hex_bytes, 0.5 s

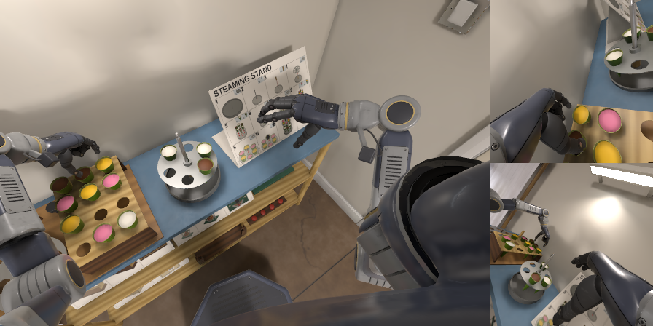R 87 422 363, -55 82 17, -78 -57 25, 96, tips 15 -12 123, 21 106 124, 4 106 125, -13 107 122, -28 104 102. L -463 558 364, 1 100 0, -28 0 -96, 45, tips 15 -6 124, 15 -88 126, 6 -43 74, -10 -40 66, -21 -39 59. Base. Camera 735, 0 84 54, 100 0 0

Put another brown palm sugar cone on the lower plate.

80080080080080080000080080080080080080080080080080080080080080080063890197E7FF806659894800800800800800800800800800800800800800800800800800800
